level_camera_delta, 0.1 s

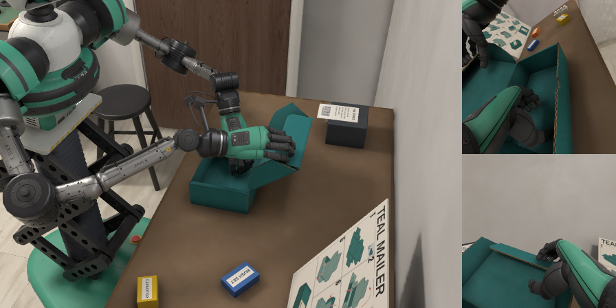R 89 699 882, 59 72 35, 81 -55 -21, 47, tips 15 20 124, 21 79 125, 5 85 125, -10 86 119, -26 82 109. L -16 843 1007, 0 100 0, -28 0 96, 50, tips 15 -14 124, 21 -80 125, 4 -80 125, -13 -80 122, -27 -82 109. Base. Camera 861, -1 63 78, 100 2 0

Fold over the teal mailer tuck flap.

R489482501500501500496t500500500i500496501m499493500r500495501l498494501 L500514502500500501485t501497501i500501500m500501501r500500500l499500500
